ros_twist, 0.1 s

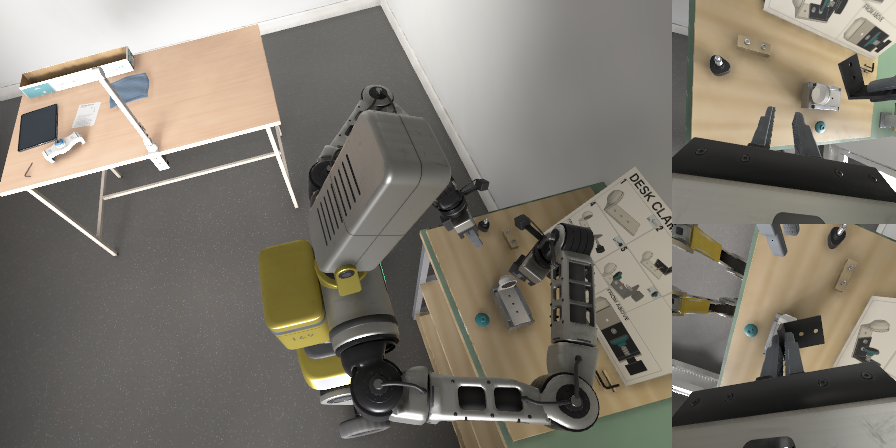R 446 -10 175, -12 18 -98, 82 57 0, 5. L 393 116 133, 43 -36 -83, -11 -93 35, 26. Base. Camera 42 -331 1106, 0 52 -86, 97 -20 -11

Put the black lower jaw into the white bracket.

right_twist: {linear: {x: -0.004, y: -0.158, z: -0.073}, angular: {x: -0.02, y: 0.03, z: 1.87}}
right_gripper: {position: 0.000}
left_twist: {linear: {x: 0.143, y: 0.029, z: 0.021}, angular: {x: -0.12, y: 0.71, z: 1.62}}
left_gripper: {position: 0.026}
cmd_vel: {linear: {x: 0.000, y: 0.000}, angular: {z: 0.00}}
